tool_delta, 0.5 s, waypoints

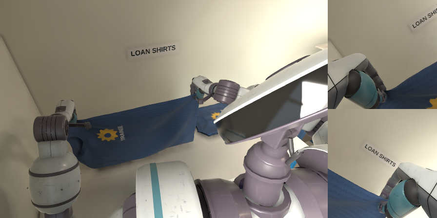R 150 560 825, -15 88 44, -29 -47 84, 0, tips 20 51 151, 25 71 154, 5 70 154. L -391 561 641, -15 89 44, 29 46 -84, 0, tips 20 -53 151, 25 -72 154, 5 -67 153. Base. Camera 959, 0 62 79, 100 1 0

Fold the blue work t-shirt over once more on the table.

R500455517t506530486i504477490m501489495 L500544515500500500500t506469485i503524489m502510496 B500500500
